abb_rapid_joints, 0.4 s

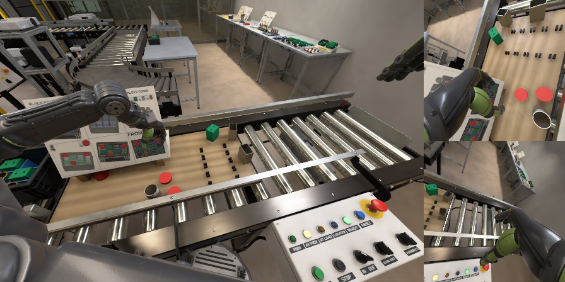R joints 139 64 -92 107 -82 97 -136, 404 -294 435, 0 0 -100, 100 0 0, 96, tips 15 -12 123, 21 106 124, 4 106 125, -13 107 122, -28 104 102. L joints 86 71 -78 123 80 -81 34, 400 280 163, -26 12 -96, -92 27 28, 37, tips 15 -11 124, 15 -83 126, 6 -44 74, -10 -40 66, -22 -39 60. Torso joints 461. Base. Head 10 47. Camera 101 14 557, 67 12 -73, 17 -98 0
T_ROB_R: MoveAbsJ [139.4,63.9,-91.9,107.3,-82.1,97.2,-136.2], vmax, fine, tool0;
T_ROB_R: g_MoveTo 96.0;
T_ROB_R: Set_thumb [15.0,-12.0,123.1];
T_ROB_R: Set_index [21.1,105.6,124.2];
T_ROB_R: Set_middle [4.0,106.3,125.3];
T_ROB_R: Set_ring [-12.5,106.7,121.6];
T_ROB_R: Set_little [-28.1,104.4,102.2];
T_ROB_L: MoveAbsJ [85.8,71.4,-78.1,122.6,79.9,-81.4,33.8], vmax, fine, tool0;
T_ROB_L: g_MoveTo 36.7;
T_ROB_L: Set_thumb [15.2,-11.4,124.5];
T_ROB_L: Set_index [15.1,-82.5,125.6];
T_ROB_L: Set_middle [6.3,-43.7,74.2];
T_ROB_L: Set_ring [-10.2,-40.5,65.9];
T_ROB_L: Set_little [-21.7,-39.0,59.7];
Set_torso [461.5];
Set_base [0.0,0.0,0.0];
Set_head [10.0,46.9];

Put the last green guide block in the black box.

T_ROB_R: MoveAbsJ [139.4,64.1,-91.9,107.5,-82.0,97.2,-136.1], vmax, fine, tool0;
T_ROB_R: Set_thumb [14.9,-12.0,123.1];
T_ROB_L: MoveAbsJ [87.4,57.8,-80.0,120.8,75.2,-87.5,62.8], vmax, fine, tool0;
T_ROB_L: g_MoveTo 36.9;
T_ROB_L: Set_thumb [15.2,-11.3,124.5];
T_ROB_L: Set_index [15.2,-82.1,125.6];
T_ROB_L: Set_middle [6.3,-43.7,74.3];
T_ROB_L: Set_ring [-10.2,-40.4,65.8];
T_ROB_L: Set_little [-21.4,-39.1,59.7];
Set_base [0.0,-0.1,0.0];
